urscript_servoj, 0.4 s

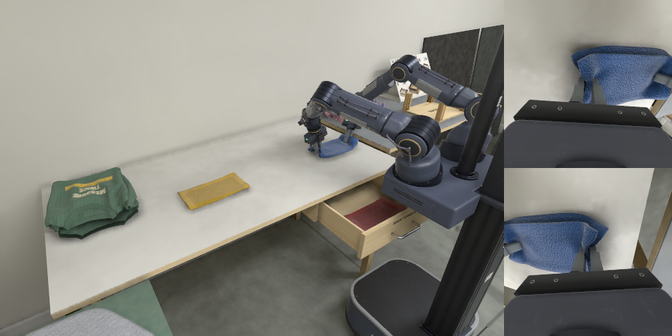R joints -19 76 -39 64 46 55 -24, 606 -97 843, 0 31 -95, 1 -95 -31, 8. L joints 14 71 26 65 -35 50 19, 605 105 844, 1 -31 -95, 1 -95 31, 13. Torso joints 593. Base. Camera -461 1149 1589, 74 -45 -50, -53 -85 -3
servoj([-0.3351, 1.3213, -0.6821, 1.1163, 0.8009, 0.9538, -0.4120]) # right
rq_move(237) # right
servoj([0.2384, 1.2419, 0.4502, 1.1406, -0.6100, 0.8766, 0.3348]) # left
rq_move(225) # left
set_torso([0.593])
set_base([0.000, 0.000, 0.0000])

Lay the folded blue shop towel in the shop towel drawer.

servoj([-0.4153, 1.2454, -0.7365, 1.1403, 0.7374, 1.0172, -0.3332]) # right
rq_move(246) # right
servoj([0.1942, 1.1510, 0.4637, 1.1647, -0.6176, 0.9632, 0.3968]) # left
rq_move(238) # left
set_torso([0.592])
